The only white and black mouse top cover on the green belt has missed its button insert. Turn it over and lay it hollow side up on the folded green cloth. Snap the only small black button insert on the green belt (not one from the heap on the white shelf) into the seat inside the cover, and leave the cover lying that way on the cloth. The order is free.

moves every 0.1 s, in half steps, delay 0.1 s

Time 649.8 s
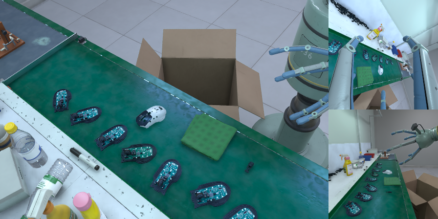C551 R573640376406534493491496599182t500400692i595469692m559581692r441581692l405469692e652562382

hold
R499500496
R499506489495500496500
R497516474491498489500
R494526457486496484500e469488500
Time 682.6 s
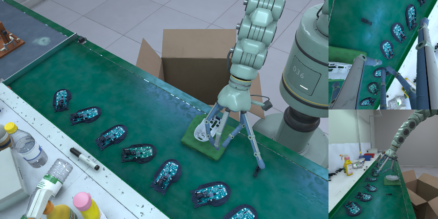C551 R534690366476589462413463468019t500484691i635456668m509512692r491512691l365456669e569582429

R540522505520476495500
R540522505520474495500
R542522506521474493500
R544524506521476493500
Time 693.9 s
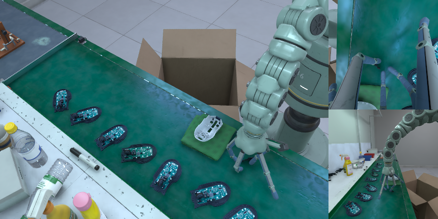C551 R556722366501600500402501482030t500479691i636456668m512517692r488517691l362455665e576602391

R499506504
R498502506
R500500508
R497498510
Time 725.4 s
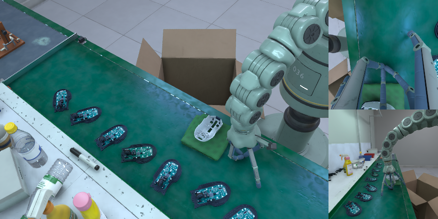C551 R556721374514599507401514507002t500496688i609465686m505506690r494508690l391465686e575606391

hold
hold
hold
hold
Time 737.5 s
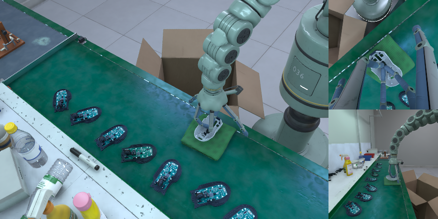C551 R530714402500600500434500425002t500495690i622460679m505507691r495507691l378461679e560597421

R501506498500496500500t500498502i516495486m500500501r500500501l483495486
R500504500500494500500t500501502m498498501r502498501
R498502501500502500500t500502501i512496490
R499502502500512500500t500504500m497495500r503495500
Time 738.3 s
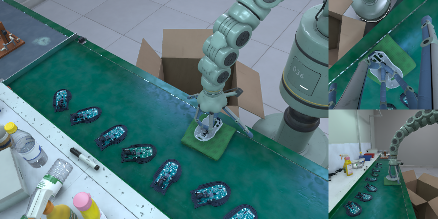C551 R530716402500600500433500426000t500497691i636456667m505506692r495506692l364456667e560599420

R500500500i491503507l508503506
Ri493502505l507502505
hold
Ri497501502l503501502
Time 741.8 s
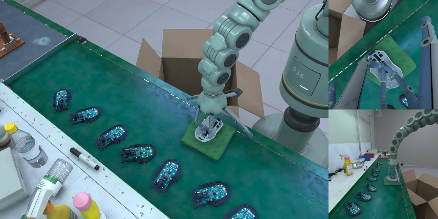C551 R530717401500600500434500425001t500495691i638455666m504506693r495506693l362455666e560599420

Rt500505498m495493497r506492496
R500500500t500502499i493502505m497495498r504494497l507502506
Ri494502504l506502505
R500502500i494502504l503501502
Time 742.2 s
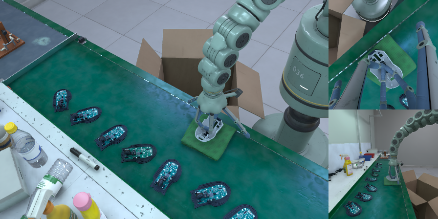C551 R530717401500600500434500425000t500497690i628458674m504506692r496506693l371458674e560599420

R500506500i495502503l498499498
R502512501i497501502l499500499
R501516502m497496498r504495497l503501502
R501518502t500503499
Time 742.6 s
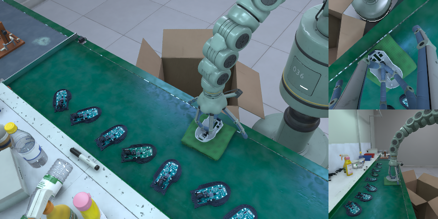C551 R530718401500600500434500425000t500496690i621461679m504506692r496506692l373459675e560600420

R502520501t500505498m496494497r505493496l504501502
R502522501i495502503l506502504
R502522501t500505498i492503505m495493498r506492497l508503505
Ri492503505l509503506
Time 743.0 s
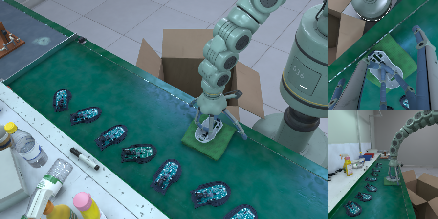C551 R530719401500600500434500425000t500497690i620461680m504506690r496506692l379461679e560601419

Ri494502504l507502504
hold
Ri498501501l503501501
hold
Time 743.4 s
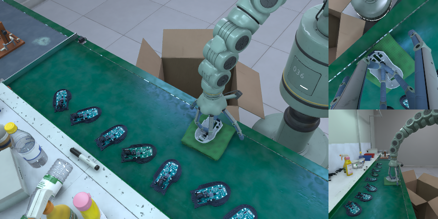C551 R530719401499600500434500425000t500497689i611464686m504506690r496506692l389464685e560601419

hold
hold
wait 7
R501508502
R501498502
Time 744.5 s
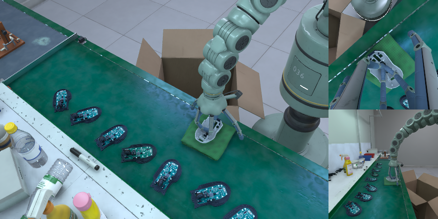C551 R530719401500600500434500425000t500497689i610464686m504506690r496506692l391464686e560601419

R502494501i499500500
R502492501
R500494500
hold
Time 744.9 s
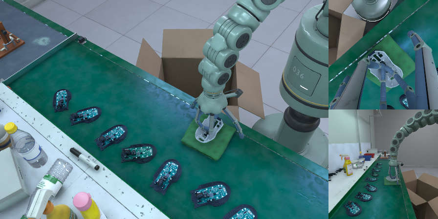C551 R530717401500600500434500425000t500497690i609465686m504506692r496506692l391464686e560600420

hold
hold
hold
hold
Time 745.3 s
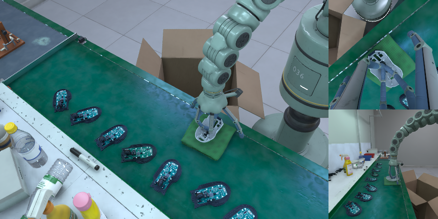C551 R530717402500600500434500425000t500497690i609465686m504506692r496506692l391464686e560599420

Rt500502500i502499500m496495498r504494497l499500500
Ri506498497l494498497
Ri508497496l492498496
Rt500506497i505498497m495493496r506492496
Ri499500500l501500500
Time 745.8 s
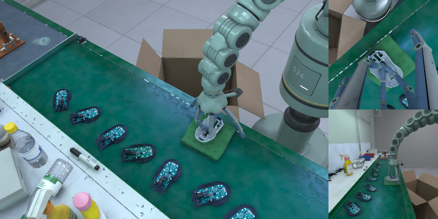C551 R530717401500600500434500425000t500497691i615463683m504506692r496506693l385463683e560599420

Ri496501502l505501502
Rt500505498i495502503m495493497l505502503
Ri496501502l504501502
Ri497501502l503501502
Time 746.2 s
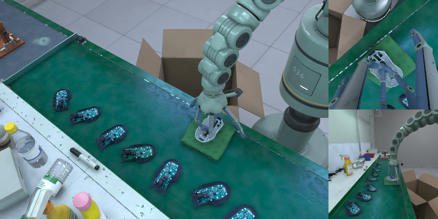C551 R530717401500600500434500425000t500498690i613463684m504506692r496506692l388463684e560599420

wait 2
Ri499500500
Rt500502499i501500499m496495498r504494497l498499499
Ri506498497l494498497
Ri508497495l492497495
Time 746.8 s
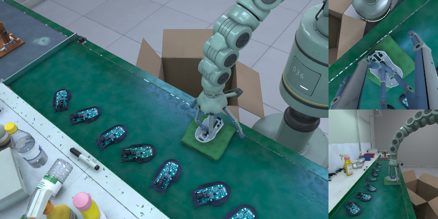C551 R530717401500600500434500425000t500497691i612464685m504506692r496506693l388464685e560599420

Ri507498496l493498496
Ri505498497l495498497
Ri504499498l497499498
hold
Ri501500499m497496497
Rr504495497l499500499
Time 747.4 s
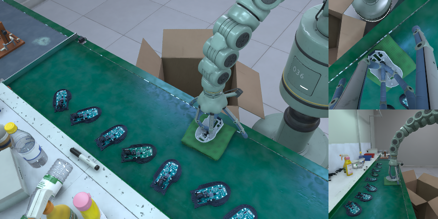C551 R530717401500600500434500425000t500497691i621461680m504506692r496506693l380461680e560599420

Rt500504498m496494497r505493496
Rt500505498i496501503m495493497r506492496l504501502
Ri493502505l507502505
Ri492503505l508503505
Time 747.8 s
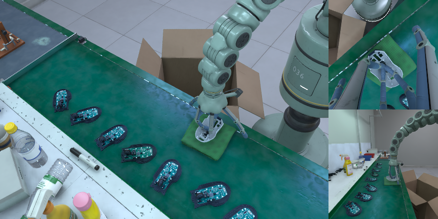C551 R530717401500600500434500425000t500497690i620461680m504506692r496506692l380461680e560599420

Rl506502504
Ri497501501m495493497l504501502
Ri497501501l503501501
hold
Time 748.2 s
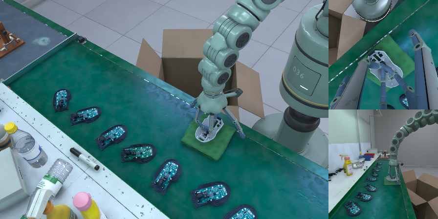C551 R530717401500600500434500425000t500497690i611464685m504506692r496506692l389464685e560599420

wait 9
Rl500500501
hold
hold
hold
hold
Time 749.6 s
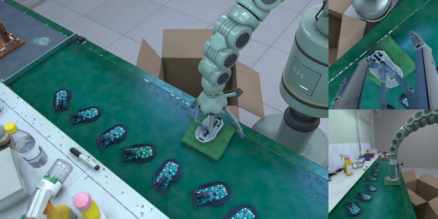C551 R530717401500600500434500425000t500497690i609464686m504506692r496506692l391464687e560599420

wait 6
R502496501l500500499
R503492503t500500499i508497496m497496498r503496497l491497495
Rt500493501i521493487m502502499r499502499l481494488
R502500501t500489501i523493484m504506499r496506499l478493484
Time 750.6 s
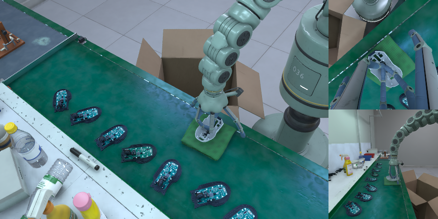C551 R531716402500600500434500425000t500496690i615463683m504506692r495506692l385462683e560599421

R501506498i517494486l483495487
R500508500t500495500i509497492l489496490
R500506500
R500506500l498499498
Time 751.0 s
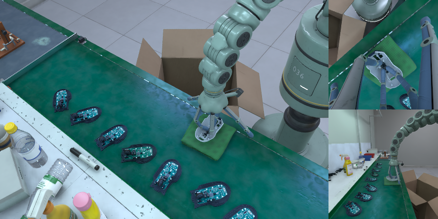C551 R531717402500600500434500425017t500485691i638455666m508512691r492512691l366457670e560599421

hold
hold
Rl499500498
hold
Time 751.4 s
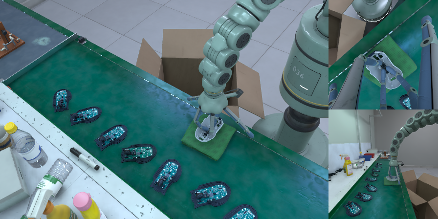C551 R531718402500600500434500425017t500485691i638455666m508512691r491512691l361455665e560600420

hold
Rt500504500m498497500r503496500
Rl499500500
Rt500504500m498497500r503496500
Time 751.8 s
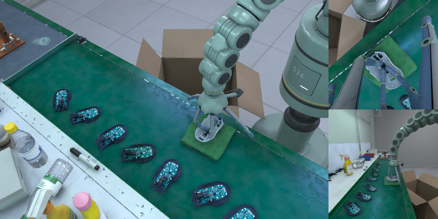C551 R531718402500600500434500425012t500488691i638455666m507510691r493510691l362455665e560600420

Rt500501500m498497500r503496500
Rt500499500m498497500r500500499
Rt500501500m500499500r501499499
Rt500505498i496501503m499499499r502497498l504501504
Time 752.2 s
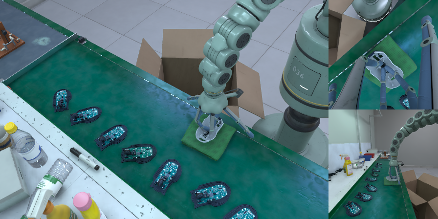C551 R531718402500600500434500425009t500488692i638455666m506508692r494508691l361455665e560600420

Ri492502507l507502506
Rt500503499i492503507m498498499
Rt500501500i493502506l504501503
Ri495502504l506502505
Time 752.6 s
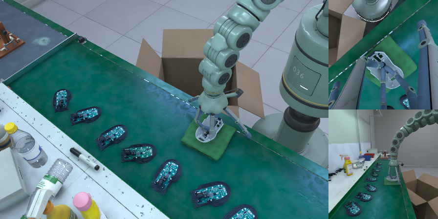C551 R531718402500600500434500425005t500492690i630458673m506508691r495507690l368457671e560600420

Ri496501503l506502505
hold
Rl502501501
hold
Rl501500500
R500500500
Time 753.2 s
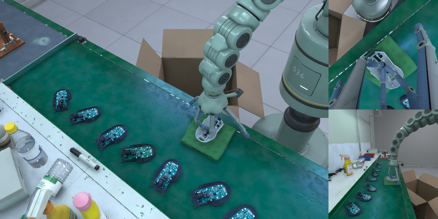C551 R531718402500600500434500425004t500492690i625459676m505508691r495506690l376460677e560600420

hold
R500498500
R500496500
R500494500
R500494500
R500494500i499500501r501498500
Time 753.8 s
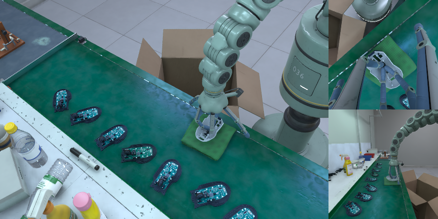C551 R531717402500600500434500425004t500492690i625459676m505507691r495506690l376460677e560599421

R500492500t500502501i513496489m498497500r502498501l486495489
hold
R498496499t500503501m497496500r503496500
Rt500504500m496495499
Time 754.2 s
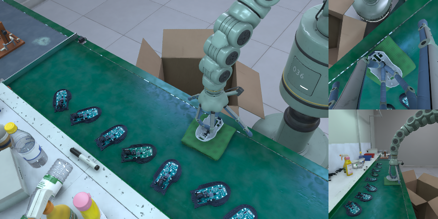C551 R531715402500600500434500425003t500494691i635456668m505507692r496506692l364456668e560598421

Rt500501500m498497499r502497499
Rt500504498i496501504m496495497r504495497l504501503
Ri492503507r504494497l506502505
Ri492503507l508502506
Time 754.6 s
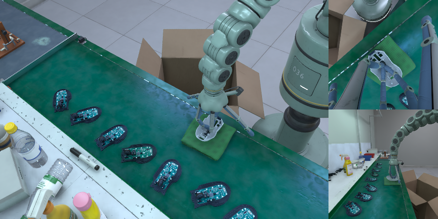C551 R531715402500600500434500425000t500496691i637455666m505506692r496506692l363456667e560598421

Ri494502504l507502506
Ri495502504l506502505
Ri496501503l504501503
Rl503501502
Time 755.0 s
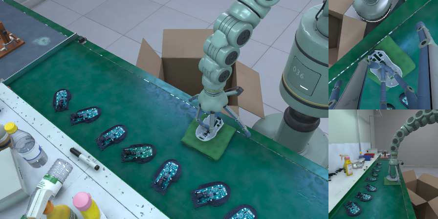C551 R531715402500600500434500425000t500496691i627459674m505506692r496505692l373459675e560598421

Rr504495498
Ri499500501
Rm497496498
hold
hold
Rr503495498
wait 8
Rm497496498
Rr503496498
hold
hold
hold
hold
hold
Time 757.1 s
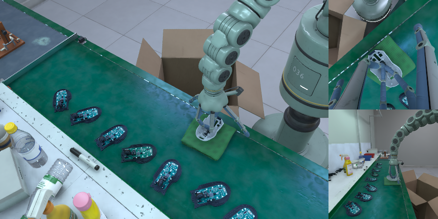C551 R531715402500600500434500425000t500497691i625460677m505507692r496506693l375459677e560598421

hold
Rm498497498
hold
hold
hold
hold
hold
hold
hold
Rr502497497
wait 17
R500488500t500501500i500500499m499498499r502498499
R500474500t500489501i505498496m505507500r495507500l495498496
R502460501499500502500t500474501i511496491m514519500r486519500l489496491
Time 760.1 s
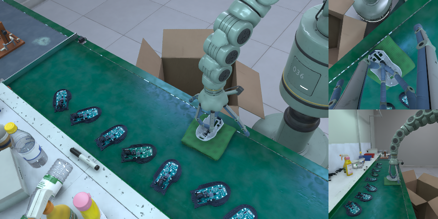C551 R531714402500600500434500425002t500496691i624460677m505507692r495507691l375459676e560597421

R507452506498500506500t500470500i512496490m516522500r483523500l488496490
R514452510494500513500
R518452509488500520500
R520452510487500523500e530448571
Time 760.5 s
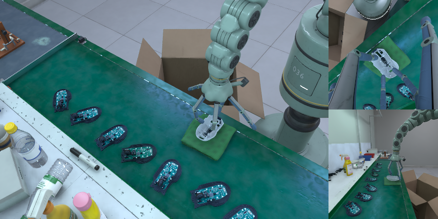C551 R532704403492600497434493425060t500465691i637455666m521530692r478530691l363455666e562588428

R521450508487500523500i501500499l499500499
R521450506485500523500r500499500
R522460510486500519500m500499500
R520468512489500516500
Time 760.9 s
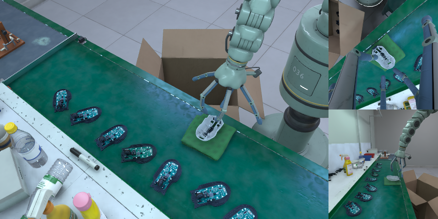C551 R535693404474596489437474426062t500464691i638455665m522530692r478530691l362455665e570576437

R512484508
hold
hold
hold
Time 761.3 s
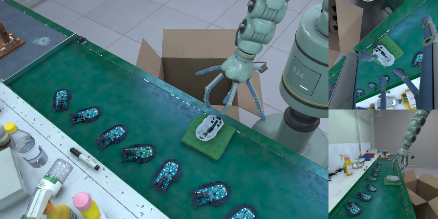C551 R537690405469594486439469427061t500464691i638455665m522530692r478530691l362455665e577569433

hold
hold
hold
hold
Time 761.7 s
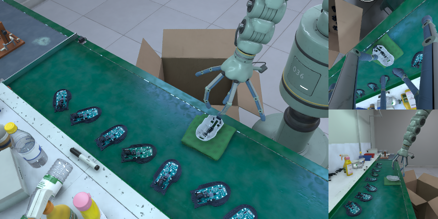C551 R537690405470594485439469427061t500464691i638455665m522530692r478530691l362455665e577569434

hold
hold
hold
hold
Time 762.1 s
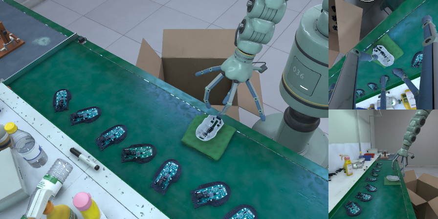C551 R537690405470594485439469427061t500464691i638455665m522530692r478530691l362455665e577569434

hold
hold
hold
hold
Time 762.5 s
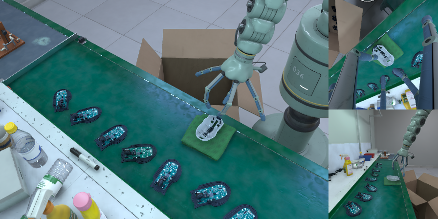C551 R537690405470594485439469427061t500464691i638455665m522530692r478530691l362455665e577569434

done
